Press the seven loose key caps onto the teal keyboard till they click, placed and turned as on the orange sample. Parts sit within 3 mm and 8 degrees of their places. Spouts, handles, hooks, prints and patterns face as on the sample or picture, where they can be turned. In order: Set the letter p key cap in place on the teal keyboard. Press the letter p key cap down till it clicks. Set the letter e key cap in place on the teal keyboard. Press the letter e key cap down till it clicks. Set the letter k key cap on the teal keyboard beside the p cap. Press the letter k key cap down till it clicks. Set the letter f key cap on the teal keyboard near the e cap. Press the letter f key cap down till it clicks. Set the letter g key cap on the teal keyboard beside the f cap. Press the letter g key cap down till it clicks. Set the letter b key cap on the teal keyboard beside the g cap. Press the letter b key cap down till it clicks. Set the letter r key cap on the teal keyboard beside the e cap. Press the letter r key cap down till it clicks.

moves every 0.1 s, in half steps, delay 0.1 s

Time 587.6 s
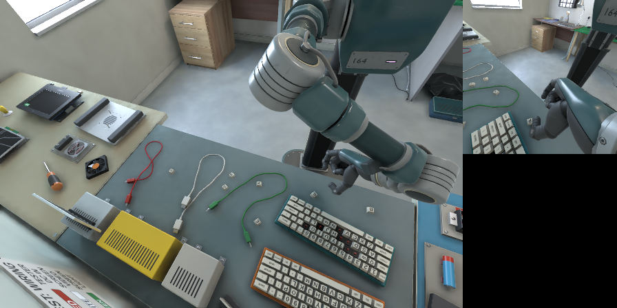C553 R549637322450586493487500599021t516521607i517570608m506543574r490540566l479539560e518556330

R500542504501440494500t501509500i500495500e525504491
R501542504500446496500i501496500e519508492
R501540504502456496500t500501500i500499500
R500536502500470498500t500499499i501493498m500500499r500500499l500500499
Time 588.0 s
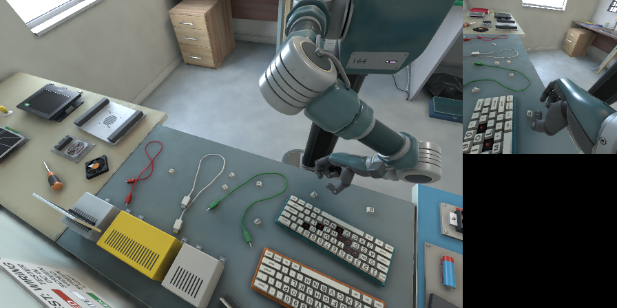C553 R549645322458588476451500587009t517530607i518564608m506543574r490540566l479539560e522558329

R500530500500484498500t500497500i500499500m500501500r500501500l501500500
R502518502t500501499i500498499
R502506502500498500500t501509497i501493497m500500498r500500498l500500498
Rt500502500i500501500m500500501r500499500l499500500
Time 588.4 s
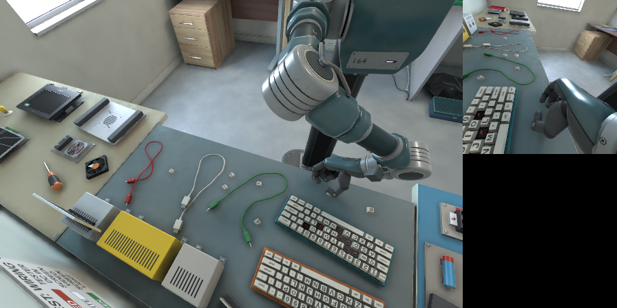C553 R549650322461588473444501583006t517531605i518560606m506544573r490541566l479539559e523560328

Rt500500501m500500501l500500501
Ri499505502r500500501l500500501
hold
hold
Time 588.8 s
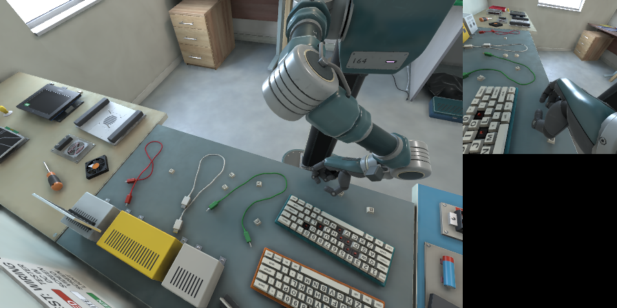C553 R549650322461588473444501583007t517531606i518563608m506544574r490540566l478539560e523560328

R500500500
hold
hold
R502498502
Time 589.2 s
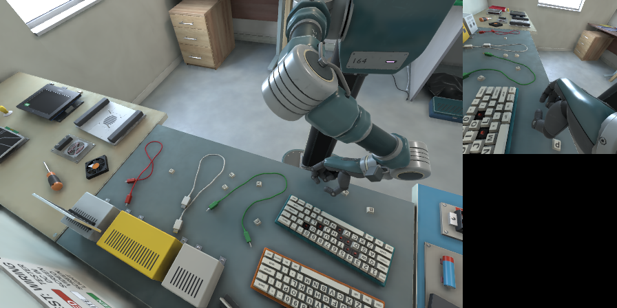C553 R548649322461588473444501583007t517531606i518563608m506544574r490540566l478539560e523560328

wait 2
R502492500500492500500t500498500i500502500
R504484502500482502500
R508478503500466502500
R513480506500452502500
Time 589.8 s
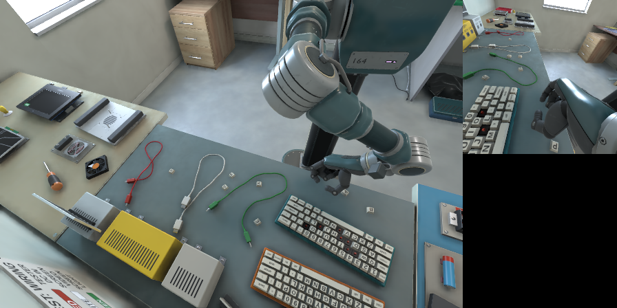C553 R549647322464588469435500576010t517529606i518565608m506544574r490540566l478539560e524557328

R517484506500440502500
R519490506500434500500
R519494506500434500500e502496500
R517496506500434500500e494502501
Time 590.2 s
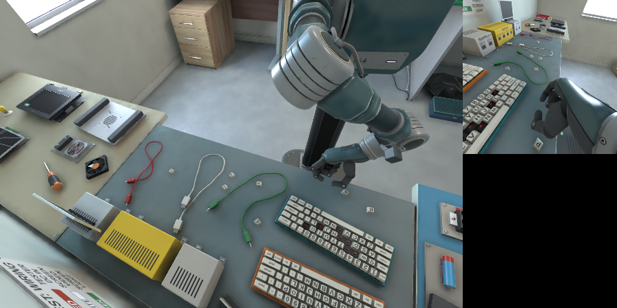C553 R553645322481588456409500540010t517529606i518565608m506544574r490540566l478539560e527553328

R517498506500434500500e498496502
R518500504500434500500e490500503
R520502504500434500500e469520506
R520506504500434500500e459528509
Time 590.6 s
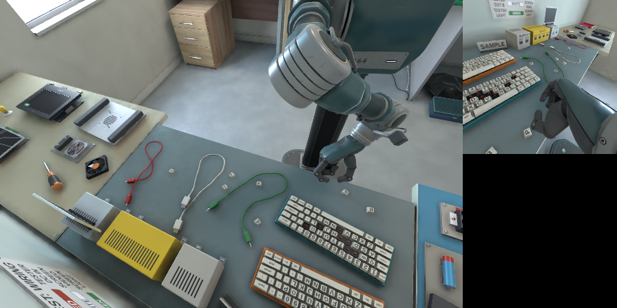C553 R557645323502588452400500495010t517529606i518565608m506544574r490540566l478539560e523555329

R520508504500434500500e450526512
R520508504500434500500e443528519
R518510504500442500500e445520519
R516514504500450500500e451518520
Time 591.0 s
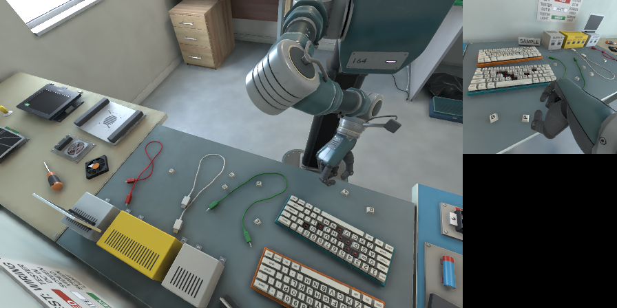C553 R561646324520588457410500456010t517529606i518565608m506544574r490540566l478539560e516559331

R514516502500464500500e466512514
R510516501500478500500
R506510501500490500500
hold
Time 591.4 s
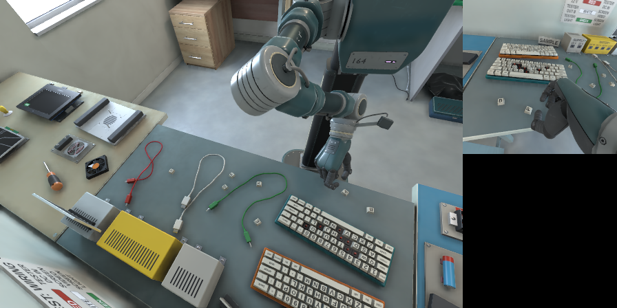C553 R563650324529588463422500437010t517529606i518565608m506544574r490540566l478539560e509562333

hold
hold
R509510491498502500500
R518520482496502498500
R523528479496504498500
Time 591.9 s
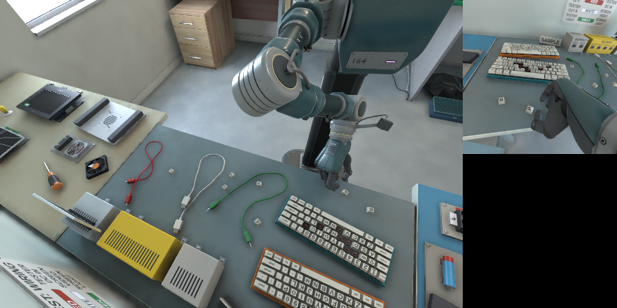C553 R565652322530588462422500437010t517529606i518565608m506544574r490540566l478539560e511564332

R521528480e507538495
R516524488
R507518495t500503500i500497500e489534507
R504508499t500505500i500495500e489522507
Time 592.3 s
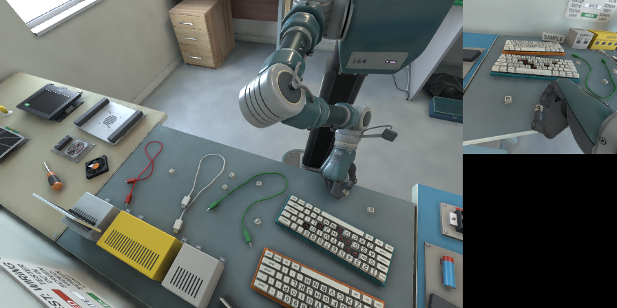C553 R567656319530587461421499438009t517530606i518564608m506544574r490540566l478539560e512570332

R502504500502502502500
R502500500502500502500i501495500
R502500500504500502500i501495500
Rt500499500i500499500
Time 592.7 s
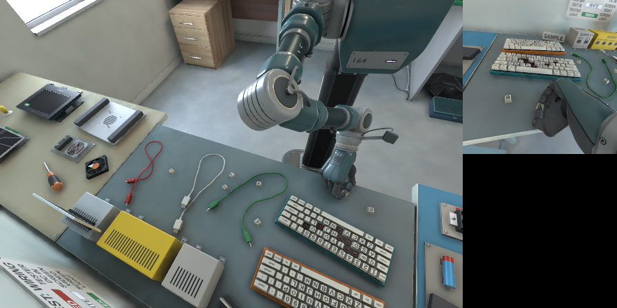C553 R567657319529588462421499439003t517534606i518560608m506544574r490540566l478539560e511572332

Rt500499499i500499499m500500499r500500499l501500499
Rm500500498r500501498l501500498
Rt500501499i500497499m500500497
Rr500501498l500500498
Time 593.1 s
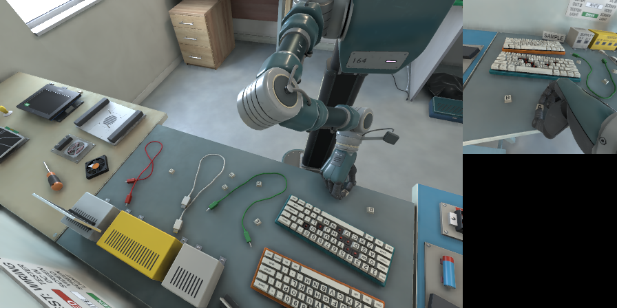C553 R567657319528588463421500439004t517532606i518559608m506544573r490540565l479539558e511571332

R500490500498502500500
R498474500498504498500m500500499
R487458492496516498500
R472446480496532498500r500500499
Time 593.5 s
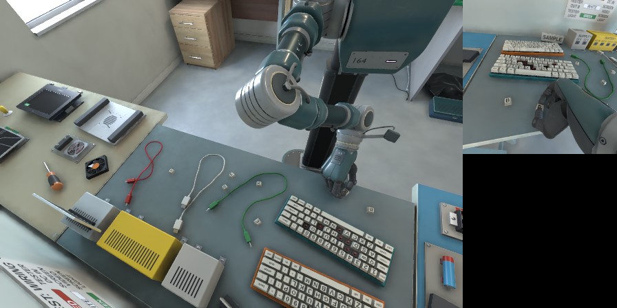C553 R566653318528588461418500442003t518533606i518559608m506544571r490541563l479539557e509569333

R458448468496548498500
R450458463496556500500
R446472461498560500500
R447482459498562500500
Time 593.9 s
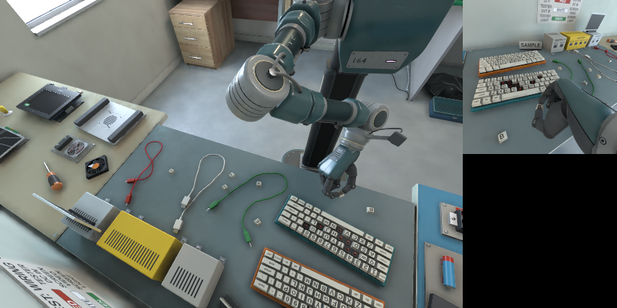C553 R556644311512586451403500475003t518533606i518559608m506544570r490541562l479539557e504567335

R445490459500564500500
R447496459500564502500
R447500459502562502500
R449504459502562500500
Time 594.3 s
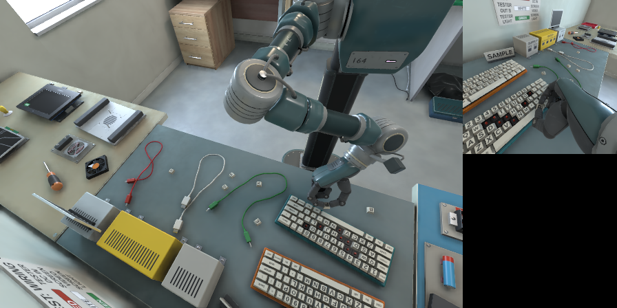C553 R545643303493586450401500515003t518533606i518559608m506544570r490541562l479539557e503569336

R450510462502558498500
R456516466502552498500
R467518476502538498500
R482520486502524498500e529460481
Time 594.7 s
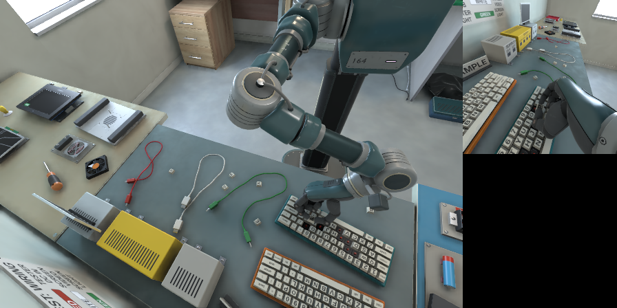C553 R534645296476588459414500551003t518533606i518559608m506544570r490541562l479539557e503573336

R493516493502512498500e527456481
R499504496e515474490
hold
hold
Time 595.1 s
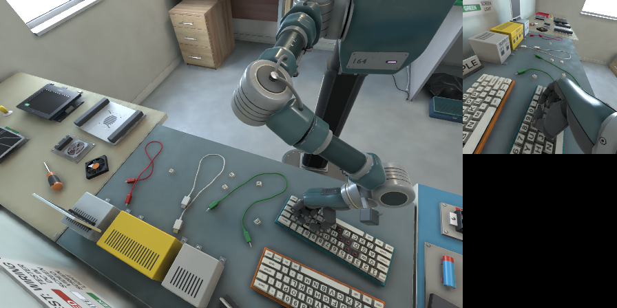C553 R532648294473588462418501558003t518533606i518559608m506544570r490541562l479539557e507568334

hold
R504506502
R504510502500502500500
R502512502
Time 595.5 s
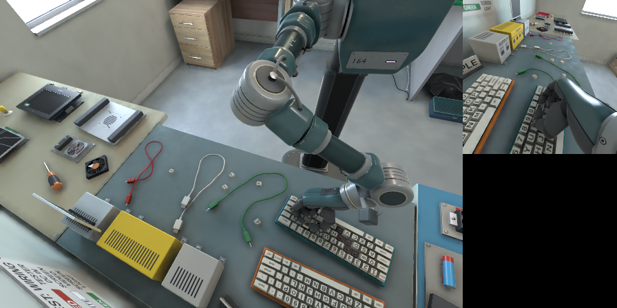C553 R532649295474589462418501558003t518533606i518559608m506544570r490541562l479539557e507568334

R502510500t500501500i501498499
R502506500502500500500i500499500
Rt500499500i500501500
R502496502t500498500i499502500
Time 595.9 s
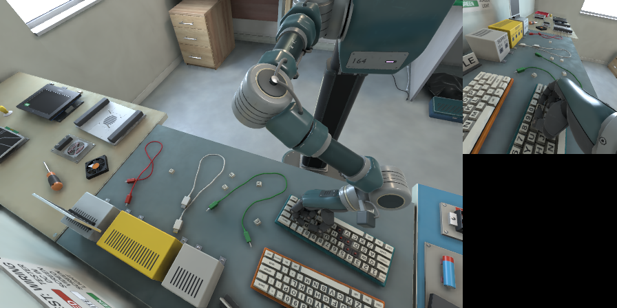C553 R532651294473589463419500559003t518533607i518559608m506544570r490541562l479539557e507570334

R502492502t500497500i499503500
Rt500498500i499504500m500500502r500500502l500500501
Rl500500502
Rm500500502
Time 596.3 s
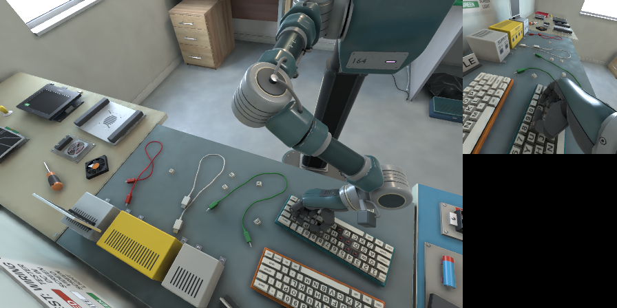C553 R532650295473589463419500558008t517530606i518563608m506544572r491541564l479539558e507569334

Rm500500502r500500502l500500502
hold
R502498502502500500500t500505500i501494500r500499501
R498498504504500502500m500500501
R496498503503500506500i501494499
R495500505503500506500t500502500
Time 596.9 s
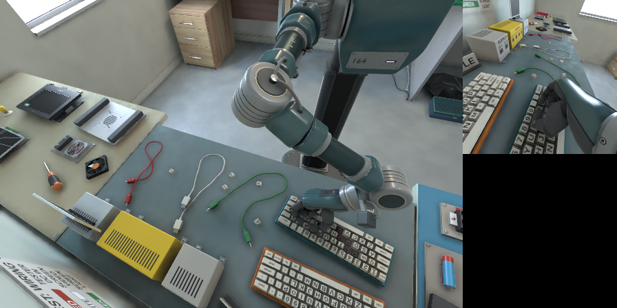C553 R531650295472589464419498559002t518534607i518558608m506544574r491540566l479539560e508569334

R499504506503500506500
R500508504t500502500
R502510502t500498500
R502512500t500502498i500496498m500500499r499500499l500500499
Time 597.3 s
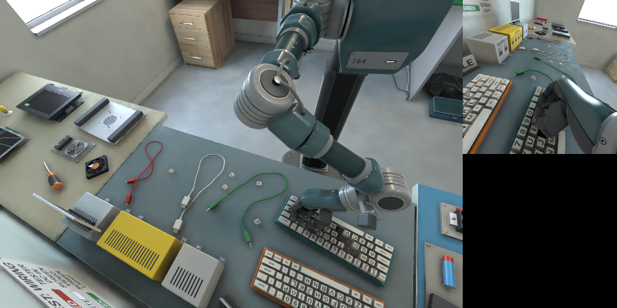C553 R530651295469589466419495558000t518536606i519557608m506544574r491540566l479539560e509570333

R502516502t500506497i501492496m500500497r500500497l501500497
R500516502t500510495i502489494r500500497
R498518504t500508497i501492496m500500497r500500497l501501497
R500520502t499502501i500498500m500500497r500500497l501501497
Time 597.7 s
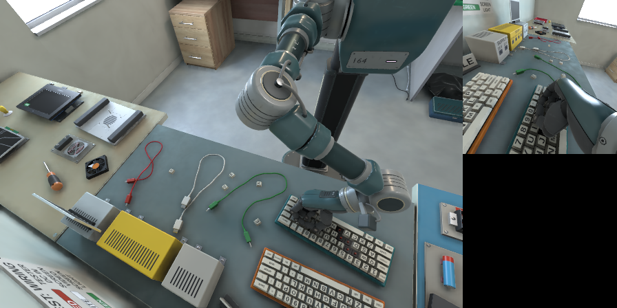C553 R531652295469589465419495559000t519540602i521552605m506544571r490540563l479539557e509571333

R502500500t499499502i499501501m500500497r500500497
R502500502m500500497r500500497l500500498
Rm500500497r500501497l500500498
Rm500500497
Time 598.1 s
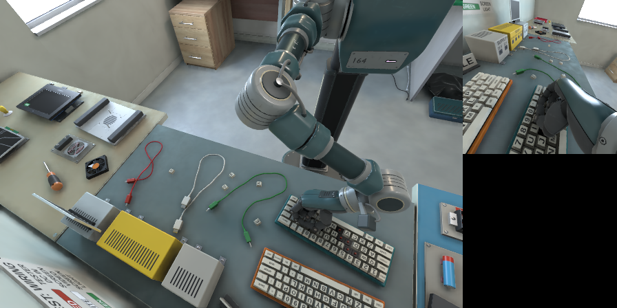C553 R531652295469589466419495558000t518540603i519553606m507544568r491540559l479540554e509571333

Rm500500497l500501499
Rm500501498r499501499l500501499
R500500502t499495503i499506502m500498506r500499505l500499504
R496490503498502500500t499488503i498511502m500499505r500499505l500499504
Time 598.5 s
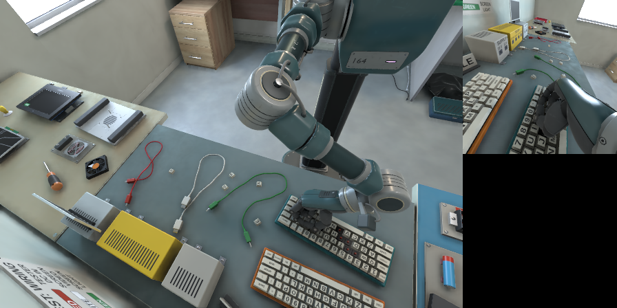C553 R531651295469589466419495558000t518540603i519554606m507543566r490541559l479540553e509571333

R491478505498504502500t499486504i498513502m500500508
R470466510496512501500t499488502i499508500r500500502l500500502
R447462520494522501500t500498501i500502500r500500502
R422474528492532501500t500502500r500500502l500500502e452458530
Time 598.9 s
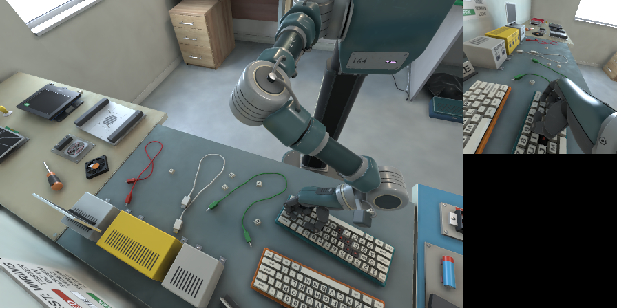C553 R526647297467588466422495563014t517526607i517566608m507543573r490540563l478540557e506569334

R411490533492536499500t500503499r500500502e451466534
R420506528494532499500l500500502
R434518524498526498500r500500502
R458522515500518498500l501499501
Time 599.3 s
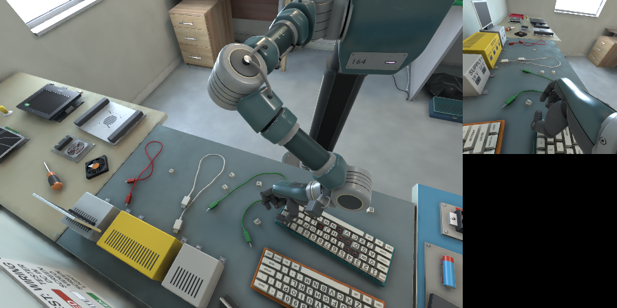C553 R508646303460587470440500580010t517529606i518565608m507543574r490540566l478540559e494564342

R479522509500510496500
R493514505500504498500
R500504502
hold
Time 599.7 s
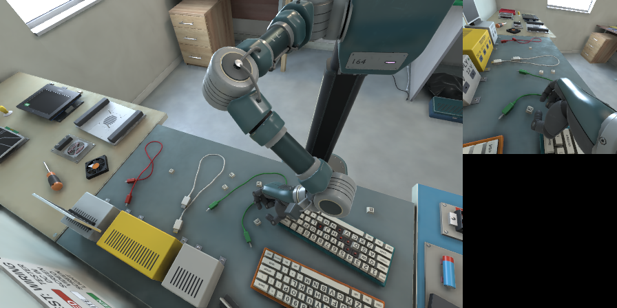C553 R504650304460588473444500583010t517529606i518565608m507543574r490540566l479539560e492565344

hold
hold
R493508495500502502500
R483518488498504504500
R480526483498506504500
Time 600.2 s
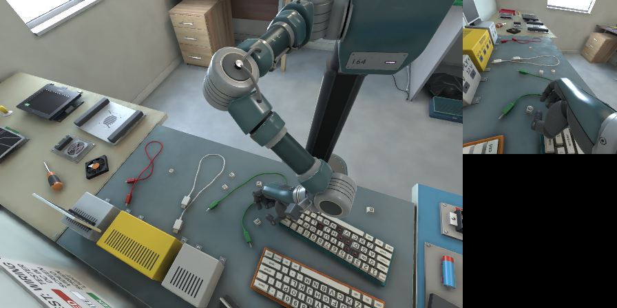C553 R503651303459587473445500583010t517529606i518565608m507543574r490540566l479539560e493567343

R482528486
R487522490500504502500
R494516497t500502500i500497500
R500508498500500500500t500505500i500495500
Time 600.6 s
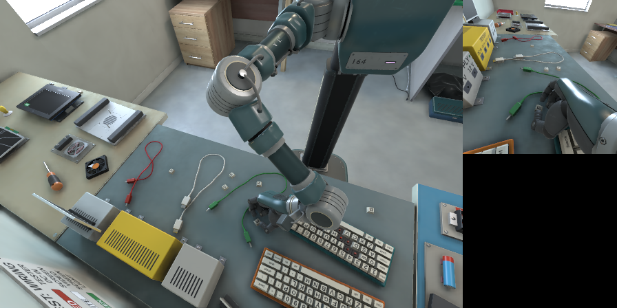C553 R500656301457586474447500585010t517529606i518565608m507543574r490540566l479539560e494570342

R502502500500498498500i500495500
R502498500500500496500i500495500
Rt500502500i500495500
R502498500502500498500i501495500
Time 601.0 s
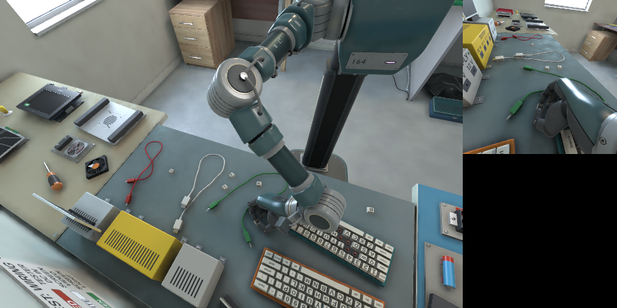C553 R500657300458587474447500585003t517533606i518560608m507543574r490540566l479539560e494570342

Rt500499499i500498498r500501499l500500499
Ri500499498m500500498r500501498l500501498
Rr500500497
Rt500502500i500498500m500500498r499500497l500501498
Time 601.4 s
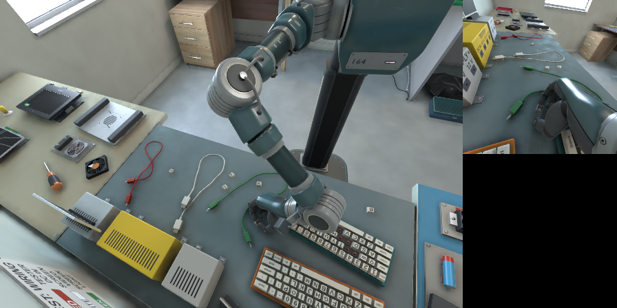C553 R500657300459588475447500585003t517532606i518558608m507543573r491540565l479539559e494570343

R504490500m500500498
R508472499498498504500
R528454489495494505500
R559440479495488507500
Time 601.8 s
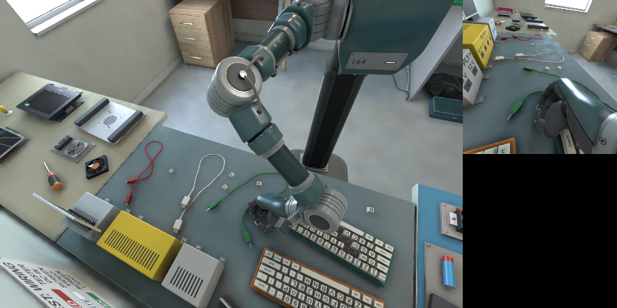C553 R500653300458587473446500584003t517533607i518558608m507543570r490540563l479540557e494568342

R591442465497484506500
R612454458497480506500
R619470452498478504500
R623482453498476502500
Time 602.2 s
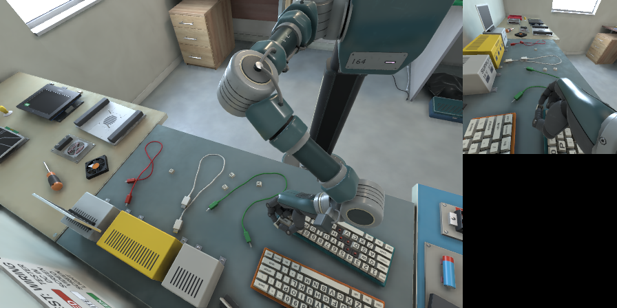C553 R516644293458585468438500579003t517533607i518558608m507543570r490540563l479540557e503565336

R623492453500476500500
R625502451500476498500
R617512454502478496500
R602520460505480495500
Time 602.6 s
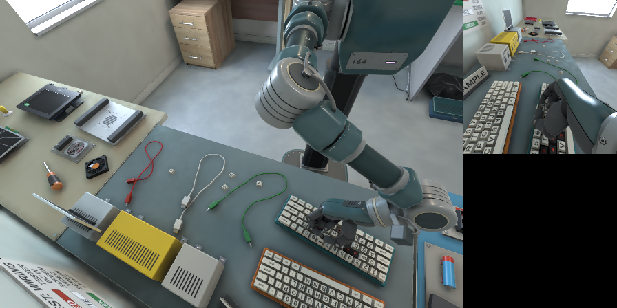C553 R541642283464585461426500567003t517533607i518558608m507543570r490540563l479540557e522566328

R574522471505484495500e558534489
R547524482505490495500e533542496
R521520493502494496500e512538500
Re502522500
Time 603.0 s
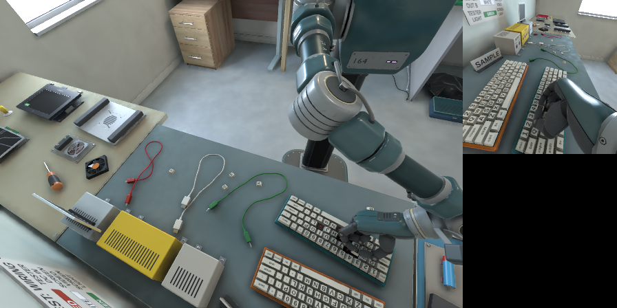C553 R557646277471587461419500559003t517533607i518558608m507543570r490540563l479540557e535572325

hold
R500498502500500500500
hold
hold
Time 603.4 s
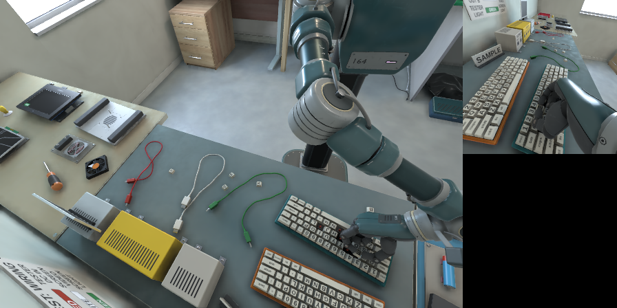C553 R558648276472588461419500558003t517533607i518558608m507543570r490540563l479540557e535575325

R500506502
R500512504500502500500e500522502
R501514504e498528504
R501512504500502500500i500499499e498526504
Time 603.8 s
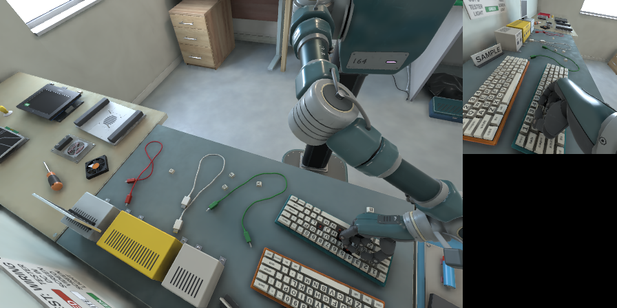C553 R558649276472588461419500558003t517533607i518558608m507543570r490540563l479540557e535576326

Rt500501500i500499500e500520502
R500502500502500498500t500499500i500501500
R502496500t500498500e496514503
R502494502t500497500i500503500e498514502
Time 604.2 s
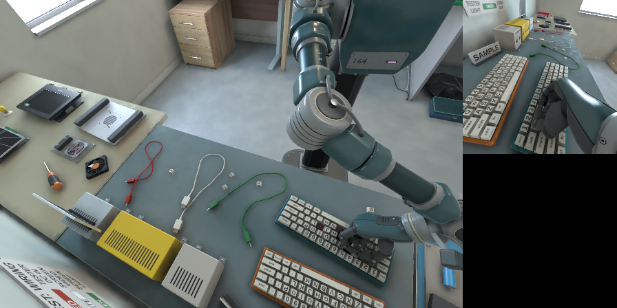C553 R558650276472588462419500559003t517532607i518558608m507543570r490540563l479540557e534581326

R502494502t500497500i499506500m500500502r500500502l500500501
Rt500499500
Rm500500503r500500502l500500502
Ri500500499r500500502
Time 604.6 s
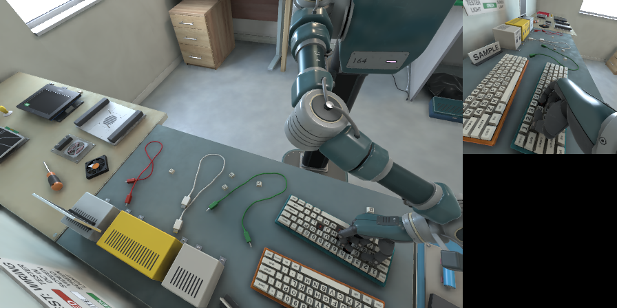C553 R558650277473589462419500559009t517529607i518563608m507543572r490540564l478540558e533582327

hold
R500498502500500502500t501505500i501495500l501499501
R498498504503500504500t500505499
R495500505505500505500i500495500
R495502507505500505500t500502500i500496500e502512502
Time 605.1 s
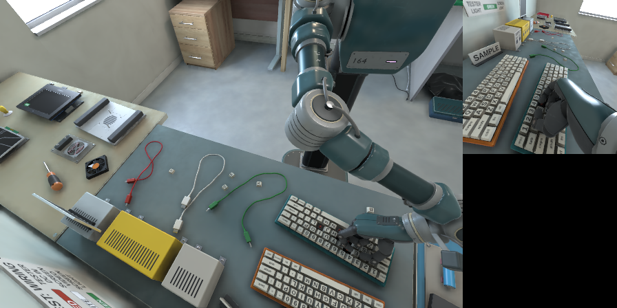C553 R557650277471588463419498559003t518533607i518560608m507543574r490540566l479539560e533582326

R497504506503500504500e504518502
R500508504t500502500m499500501e501522504
R502510502t500502500e504518502
R500512502t500501498i501496498m499500500r500500499l500500499
